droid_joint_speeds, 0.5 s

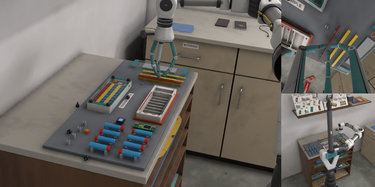R joints 119 71 -116 86 -82 86 -79, 539 -442 52, 0 1 -100, 4 -100 -1, 18, tips 0 -15 200, 13 8 200, -13 7 199. Torso joints 272. Base. Camera 109 1169 757, 27 -86 -43, -94 -33 7

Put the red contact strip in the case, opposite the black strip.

[-0.04, -0.01, -0.01, 0.01, -0.03, -0.05, 0.02, 0.90, 0.000, 0.000, 0.000, 0.000, 0.000, 0.000, 0.000, 0.000, 0.000, 0.000, 0.000, 0.000, 0.000]
